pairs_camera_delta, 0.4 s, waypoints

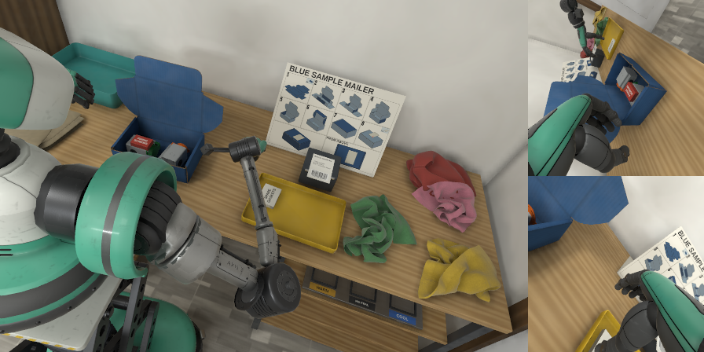R -46 -36 1015, 5 59 81, 7 -81 58, 89, tips 14 -5 124, 21 98 125, 4 98 125, -13 99 122, -27 96 106. L -553 -220 983, 1 24 97, -96 -28 8, 31, tips 15 -24 124, 21 -70 125, 4 -70 125, -13 -70 122, -27 -72 109. Base. Camera 854, 14 -65 -75

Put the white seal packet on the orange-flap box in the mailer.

R: position x=+70 y=+43 z=+3 rotation rx=-6.6 ry=+5.8 rz=+18.1 grip=+4 thumb thumb_x=+1 thumb_y=-2 thumb_z=+0 index index_x=+0 index_y=+1 index_z=+0 middle middle_x=+0 middle_y=+2 middle_z=+0 ring ring_x=+0 ring_y=+1 ring_z=+0 little little_x=-1 little_y=+3 little_z=-2 | L: position x=+0 y=+0 z=+0 grip=+1 thumb thumb_x=+0 thumb_y=+0 thumb_z=+0 middle middle_x=+0 middle_y=+0 middle_z=+0 ring ring_x=+0 ring_y=+1 ring_z=+0 little little_x=+0 little_y=+0 little_z=+0 | base forward=+0 left=+0 turn_left=+0.0
